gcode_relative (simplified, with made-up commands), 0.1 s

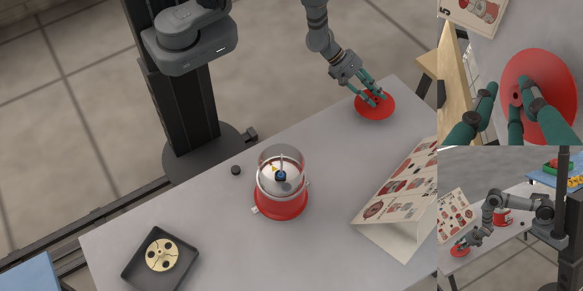R 504 523 76, 67 40 -63, 18 -90 -39, 35. Base. Camera 1151 -307 1305, -52 18 -83, 47 87 -11

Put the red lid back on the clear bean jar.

G91 G1 X5.2 Y-19.9 Z13.8 A-0.1 B0.4 C-1.4 S22.4
